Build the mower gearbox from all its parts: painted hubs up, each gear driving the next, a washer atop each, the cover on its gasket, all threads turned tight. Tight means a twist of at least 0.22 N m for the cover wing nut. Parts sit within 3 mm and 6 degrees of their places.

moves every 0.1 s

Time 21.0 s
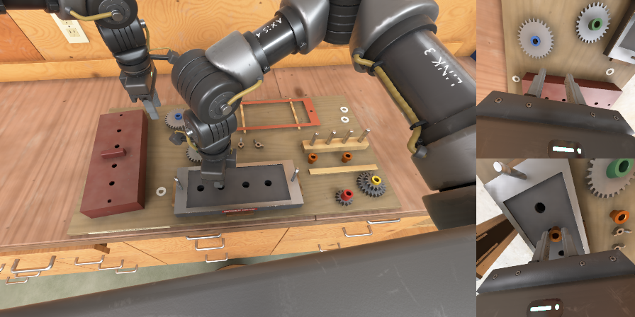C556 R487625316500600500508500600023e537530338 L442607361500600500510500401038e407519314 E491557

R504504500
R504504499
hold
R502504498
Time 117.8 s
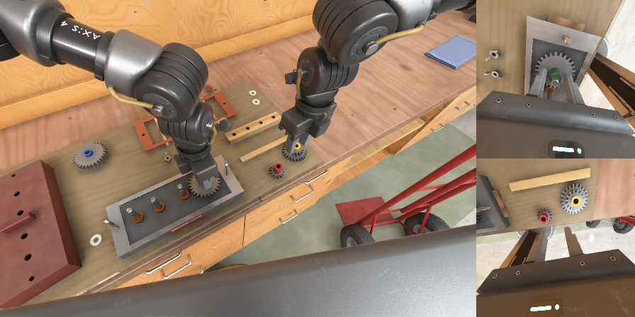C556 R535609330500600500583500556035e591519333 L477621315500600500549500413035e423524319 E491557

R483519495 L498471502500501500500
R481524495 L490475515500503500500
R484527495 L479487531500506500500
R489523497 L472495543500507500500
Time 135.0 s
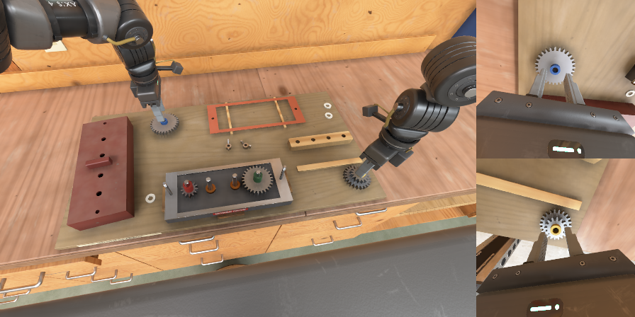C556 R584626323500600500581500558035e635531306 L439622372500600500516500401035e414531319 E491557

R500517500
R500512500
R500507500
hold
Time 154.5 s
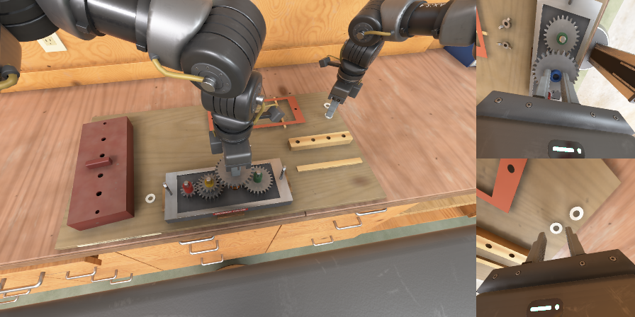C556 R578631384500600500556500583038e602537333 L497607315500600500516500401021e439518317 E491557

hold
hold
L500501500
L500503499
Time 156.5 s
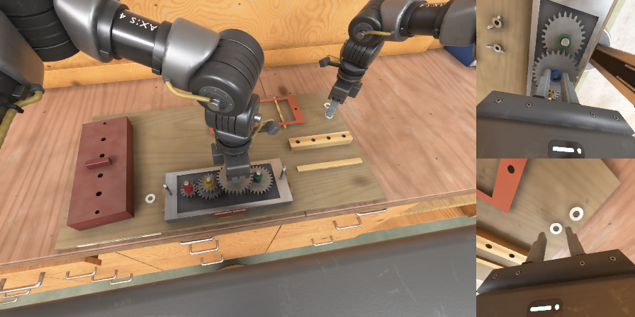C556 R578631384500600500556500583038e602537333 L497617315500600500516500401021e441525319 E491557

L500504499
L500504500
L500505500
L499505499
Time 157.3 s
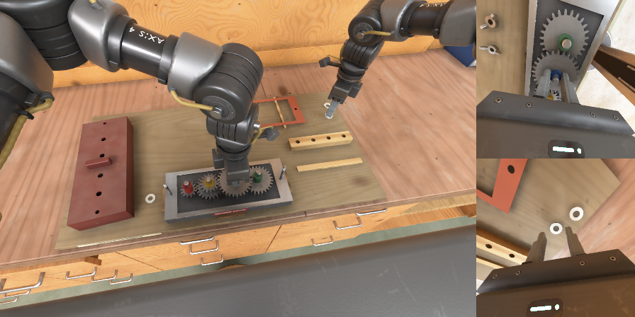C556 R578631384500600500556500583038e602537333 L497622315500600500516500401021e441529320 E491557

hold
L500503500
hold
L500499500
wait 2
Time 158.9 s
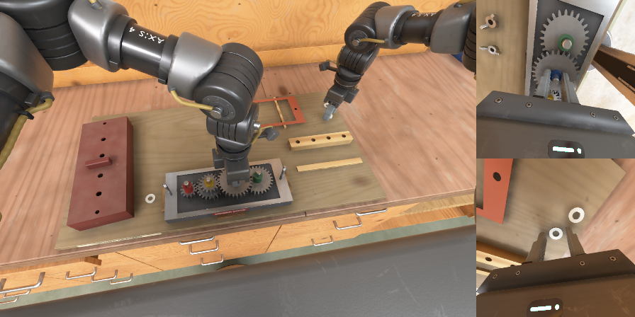C556 R578636385500600500566500575038e601541334 L497622315500600500516500401021e441529320 E491557

hold
hold
R500501499500501500462 L500501499500499500514
hold
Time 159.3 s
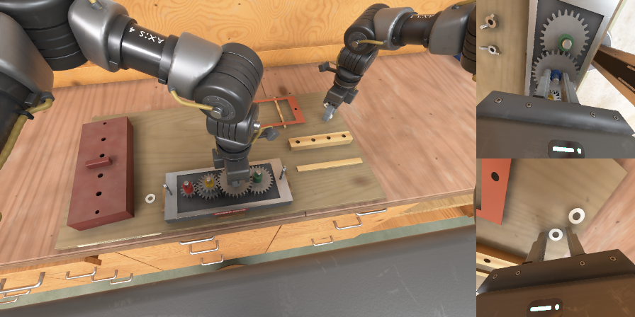C556 R578637385500600500566500575038e601542334 L497622315500600500517500401021e441529320 E491557

L500501499500500500500
hold
hold
hold
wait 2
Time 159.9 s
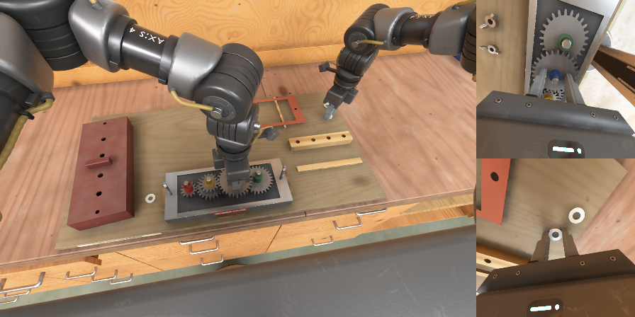C556 R578637385500600500566500575025e601542334 L497622315500600500517500401035e441529320 E491557

R500494499 L499494500
R498487498 L499485500
R491478492 L497472499
R482472483 L492462498500500500503e488465490
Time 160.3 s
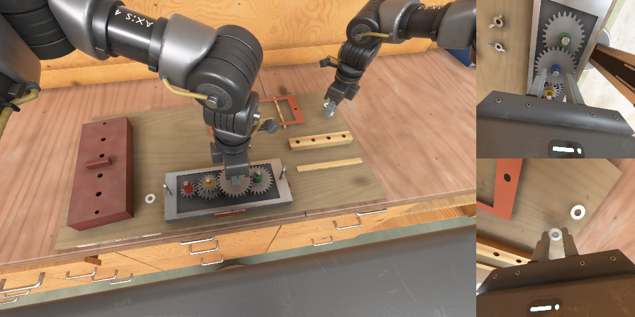C556 R576631382500600500567500575025e602539333 L496614314500600500517500401035e440524319 E491557

R473473473 L477461497e474461488
R466478466 L461468495e458468488
R461485463 L448482494e448481489
R460489462499501500500 L443495494
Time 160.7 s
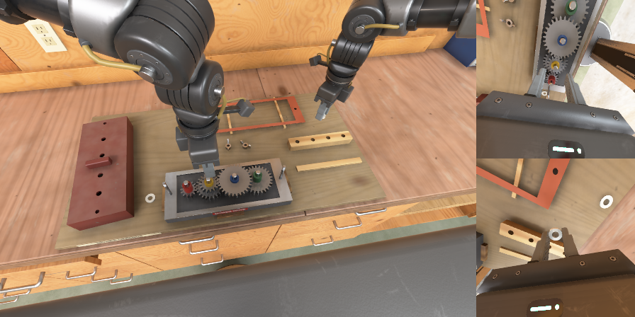C556 R562622370500600500567500575025e605532332 L480602313500600501517501401038e425512315 E491557

R460491462 L441506494
R460493461e486488504 L442512494
R460494461e479481505 L444518493
R460493460500501500500e477479505 L446523493
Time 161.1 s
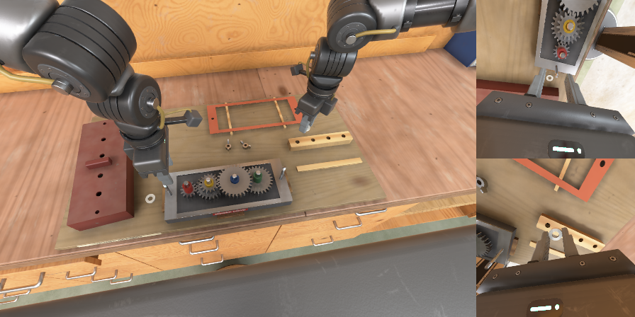C556 R546619354500600500567500574025e599528333 L457607311500600500517500401038e402516311 E491557

R460493460e475485506 L450531494
R460493461e472489507 L457538495
R461494462e468491508 L469544497
R461493461e464489507 L480545498
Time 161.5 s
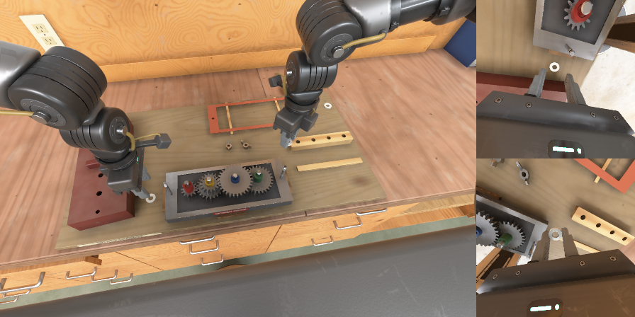C556 R531615338500600501568499573025e588523336 L441623309500600500517500401038e387528308 E491557

R461493461499501501500e460488505 L490536499
R461493461 L497525499
R463494463 L500512500
R468496468
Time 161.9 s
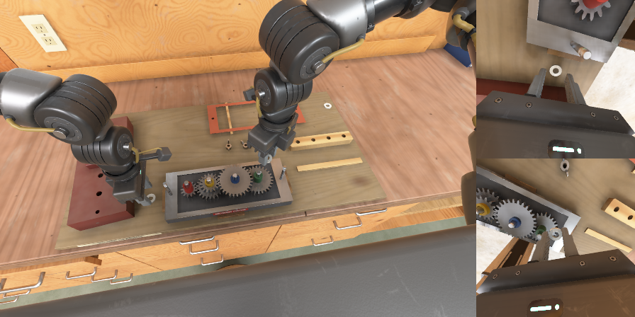C556 R515612323500600500568500573025e571519338 L440631309500600500517500401038e385537309 E491557

R479501478
R489505489
R496506496
R499505499
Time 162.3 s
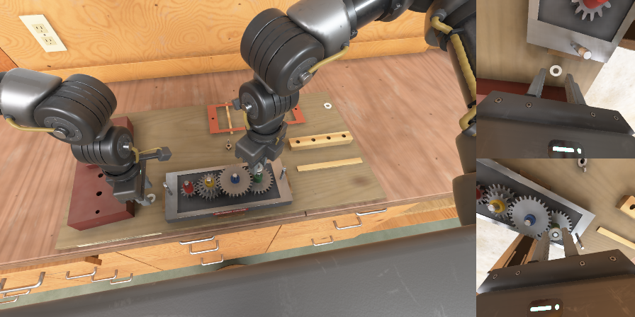C556 R511614319500600500568500573025e563520338 L440631309500600500517500401038e385537309 E491557

R500503499
hold
hold
hold
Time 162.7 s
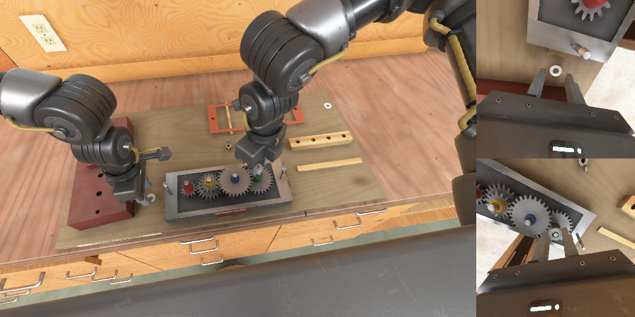C556 R511614319500600500568500573025e563520338 L440631309500600500517500401038e385537309 E491557

hold
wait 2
R500502499
R501503498
R503504496
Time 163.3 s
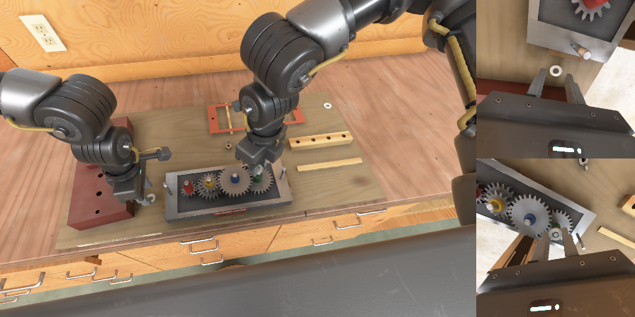C556 R511614318500600500568500573025e563520339 L440631309500600500517500401038e385537309 E491557

R504504496
R503505497
R501505499
R500506499
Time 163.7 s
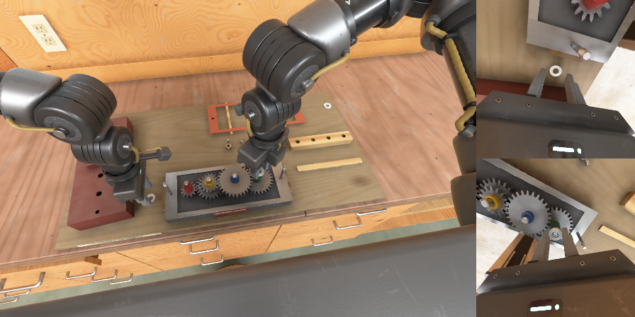C556 R512616317500600500568500573025e563522339 L440631309500600500517500401038e385537309 E491557

R500506500
R500507500
R500507500
R500507500
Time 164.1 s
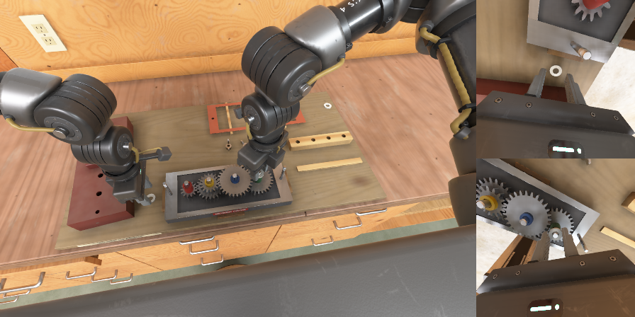C556 R512618317500600500568500573025e562524340 L440631309500600500517500401038e385537309 E491557

R500506500
R500506500
R500506500
R500505500
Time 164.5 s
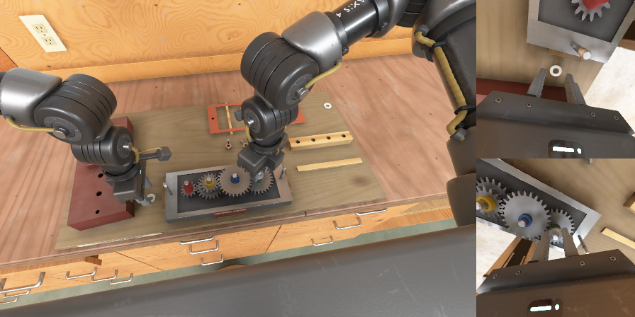C556 R512620317500600500568500573025e562525340 L440631309500600500517500401038e385537309 E491557

R500505500
hold
R500501501
R500501500
hold
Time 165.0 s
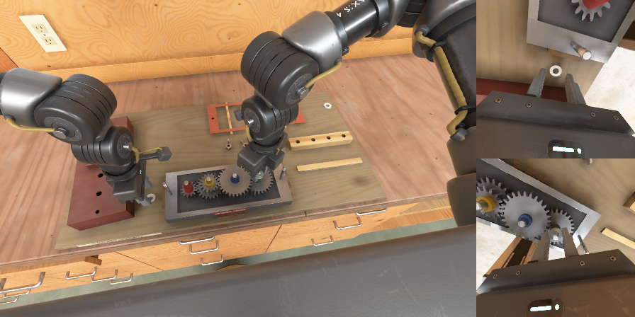C556 R512620317500600500568500573025e562525340 L440631309500600500517500401038e385537309 E491557

hold
hold
hold
L500507500
L500512499
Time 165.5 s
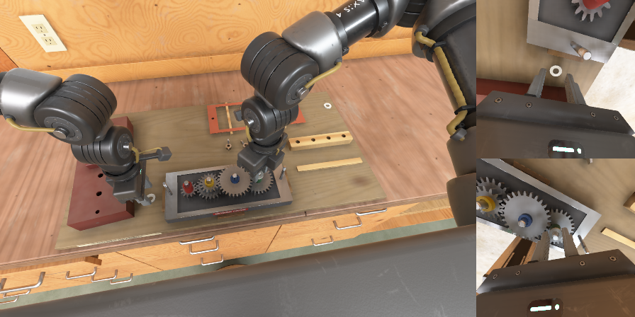C556 R512620317500600500568500573025e562525340 L440632309500600500517500401038e385538309 E491557

L500515499
L500515499
L500510499
L500505500
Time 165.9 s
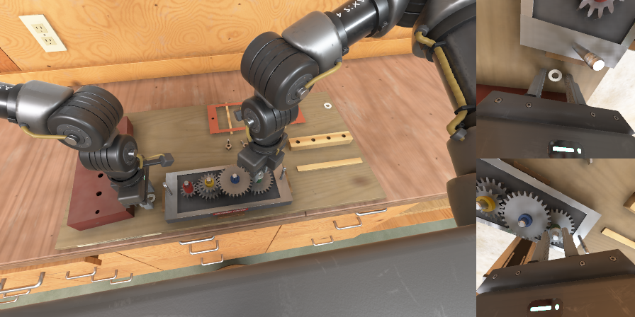C556 R512620317500600500568500573025e562525340 L440637308500600500517500401038e385542310 E491557

hold
R500501500500501499513 L500501500500500500462
hold
R500501500500500500500
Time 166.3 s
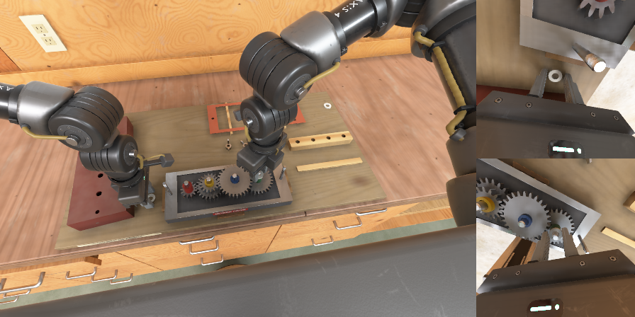C556 R512620317500600500569500572027e561525340 L440637308500600500517500401026e385543310 E491557

hold
hold
hold
R500495499 L500495500
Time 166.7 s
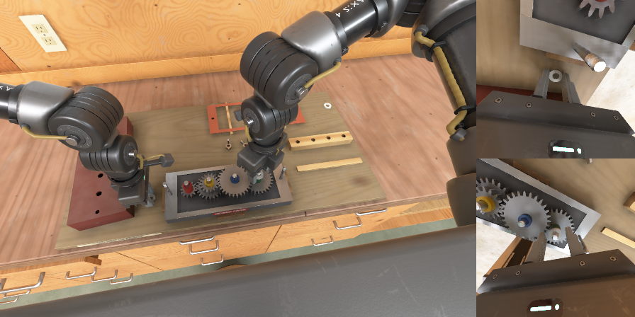C556 R512620317500600500569500573038e562525340 L440637308500600500517500401025e385542310 E491557

R501488501 L500488500
R508481508 L502475500
R516478518 L504465499
R526486529 L509456500
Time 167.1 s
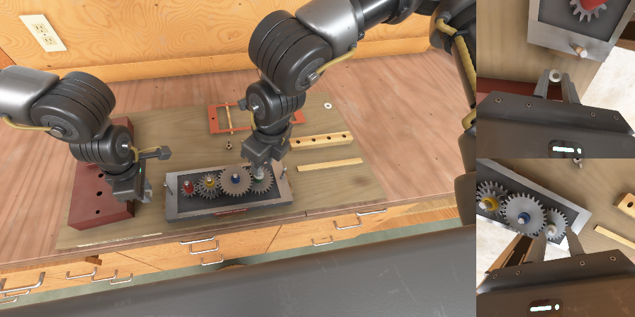C556 R515613320500600500569500573038e568520338 L441628308500600501517500401025e386535308 E491557

R533498538 L515454501e512455495
R537507542 L526457503e522456499
R537509543 L535465504e532464504
R536510543 L544477504
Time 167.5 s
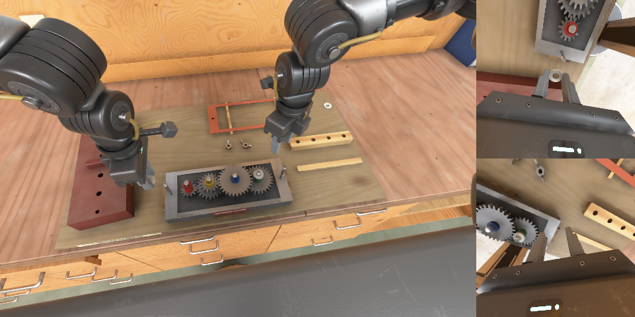C556 R528613336500600499569501573038e585522336 L450610309500600500517500401025e393519308 E491557

R536509542 L548490504
R536510543e525505493 L544505503
R536509543 L536515503
R536509543 L520517502
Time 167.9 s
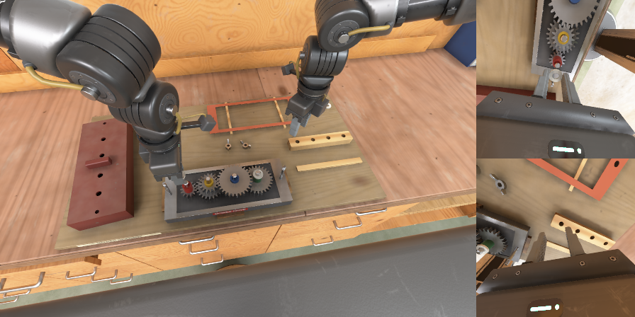C556 R543617354500600499569501573038e595525334 L467609311499600500517500401025e410518315 E491557

R535509542 L507514501
R535509542 L500510500
R534509542 L499506499
R535509542 L500503500
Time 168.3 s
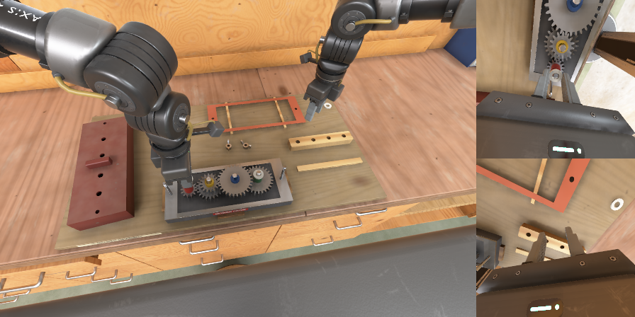C556 R558620371500600499569501573038e600529333 L469613311500600500517500401025e413522316 E491557

R536510542
R536510542
R534511542
R530513539
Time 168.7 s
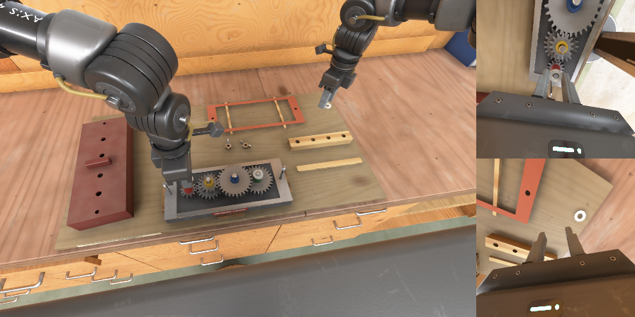C556 R572624387499600499569501573038e596533335 L469614311500600500517500401025e413522316 E491557

R525517533
R516519520
R507518509
R501511502
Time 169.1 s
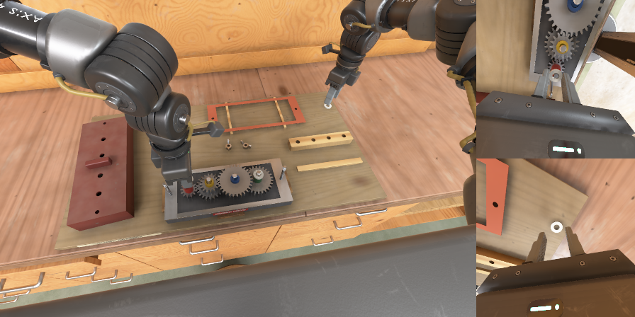C556 R580630396500600499569501573038e590540338 L469614311500600500517500401025e413522316 E491557

hold
R499501500 L500501499
hold
hold
